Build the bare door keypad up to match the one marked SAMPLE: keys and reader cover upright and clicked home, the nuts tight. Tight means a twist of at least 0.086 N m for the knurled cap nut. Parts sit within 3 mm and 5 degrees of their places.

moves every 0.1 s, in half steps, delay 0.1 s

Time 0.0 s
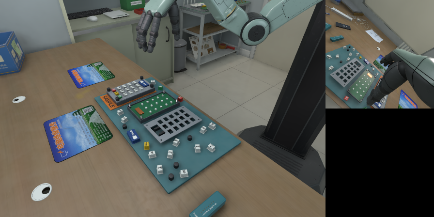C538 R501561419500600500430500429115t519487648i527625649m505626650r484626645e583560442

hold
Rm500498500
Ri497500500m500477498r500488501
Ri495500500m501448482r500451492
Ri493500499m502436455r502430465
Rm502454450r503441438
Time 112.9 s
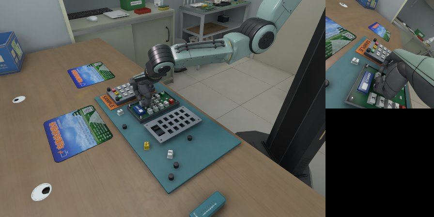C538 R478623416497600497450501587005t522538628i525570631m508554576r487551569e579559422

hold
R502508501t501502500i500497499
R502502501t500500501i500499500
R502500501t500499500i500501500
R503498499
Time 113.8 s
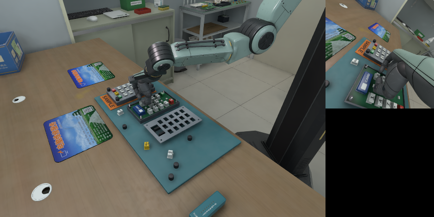C538 R478621416498600497450502586009t522535628i524573631m508554576r487551569e579559422

R465492481507492504500t500502500m500498509r500499506
R448494470511488505500m500500507r500499506
R443498467511488505500m500500505r500499505
R445498471508488505500r500499504
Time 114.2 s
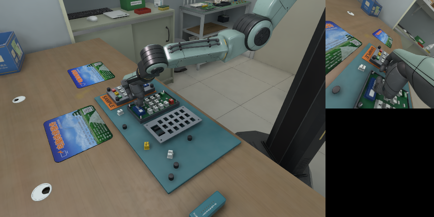C538 R469619412496600503444496583008t522537628i524576631m508552587r487549576e573555419

R452498475508490505500m500500502
R460500477507490504500i500500499
R470508484504492505500
R480514490502496504500
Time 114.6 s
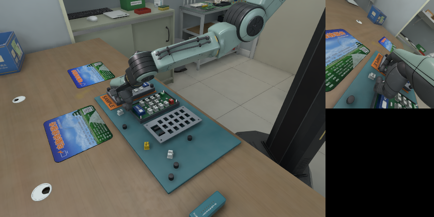C538 R458619407493599508438489578008t522537628i524576631m508552589r487549579e563545413

R492516495
R498512499
R502508501
hold
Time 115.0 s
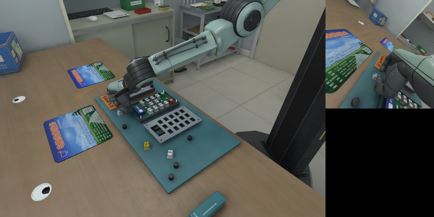C538 R457623406492599509437488577008t522537628i524576630m508552589r487549579e559541411

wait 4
R500500500
hold
hold
R497510501
R496520502
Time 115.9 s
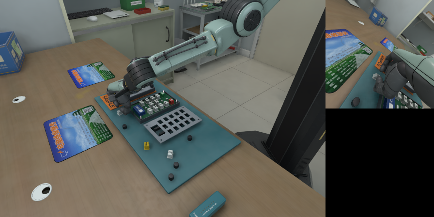C538 R457623406491599509437488577008t522537628i524576630m508552589r487549579e559541411

R499514502501500498500
R502504501
hold
hold
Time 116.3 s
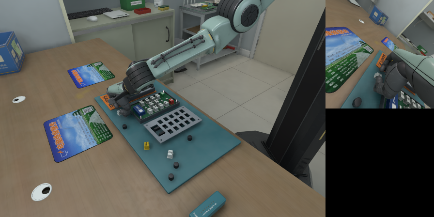C538 R456626406492599509437488577008t522537628i524576630m508552589r487549579e556537410

Ri500499500
Rt500504500i500495500
hold
R500500500i500495500
Rt500502500i500495500
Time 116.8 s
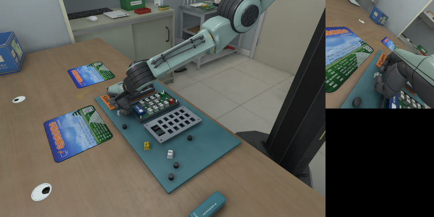C538 R456626406492599509437488577003t522540628i524572630m508552589r487549579e556537410

Rt500502500i500495500
Rt500498500i500499500
Rt501500499i501498498
Rt501503498i501497497m500500496r500500496
